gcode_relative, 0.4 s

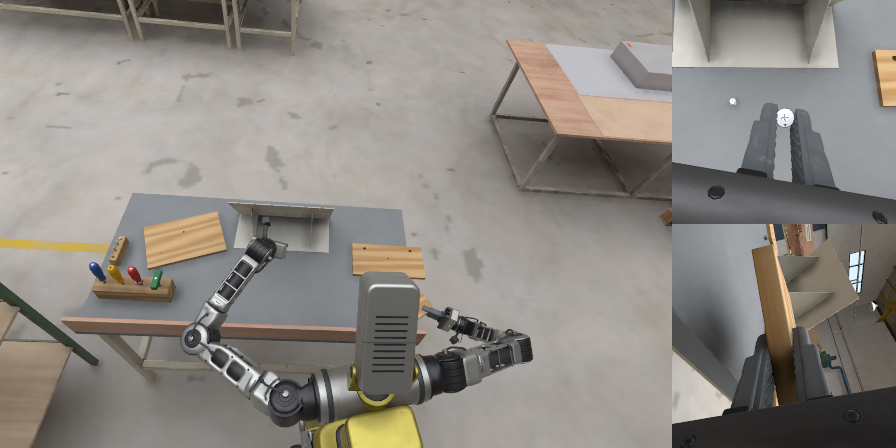R 361 -364 64, 56 83 -1, 0 1 100, 15. L 571 195 332, 58 -27 -77, -42 -91 0, 13. Base. Camera -167 242 1437, 58 -20 -79, -20 -98 10

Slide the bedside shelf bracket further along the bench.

T1 G91 G1 X2.2 Y8.5 Z27.0 A-5.7 B-9.0 C8.6 S1.0
T2 G91 G1 X0.0 Y0.0 Z0.0 A0.0 B0.0 C0.0 S0.2
